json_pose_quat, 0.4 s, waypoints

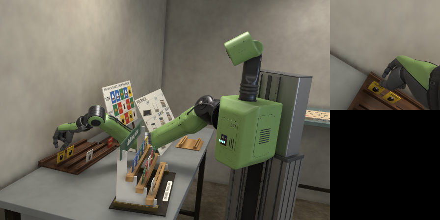R 582 -504 87, 18 -23 -96, 58 -76 29, 0, tips 20 41 124, 21 68 125, 5 35 76, -9 33 67. Base. Camera 887 679 552, -56 -80 -23, -83 56 7
{"arm": {"position": [0.582, -0.504, 0.087], "rotation": [0.140, 0.937, 0.316, 0.048], "gripper": 0.000, "thumb": [0.020, 0.041, 0.124], "index": [0.021, 0.068, 0.125], "middle": [0.005, 0.035, 0.076], "ring": [-0.009, 0.033, 0.067]}, "base": [0.000, 0.000, 0.000]}

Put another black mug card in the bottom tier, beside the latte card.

{"arm": {"position": [0.577, -0.498, 0.074], "rotation": [0.139, 0.937, 0.316, 0.049], "thumb": [0.019, 0.041, 0.124], "index": [0.021, 0.068, 0.126], "middle": [0.005, 0.034, 0.077], "ring": [-0.009, 0.032, 0.067]}}
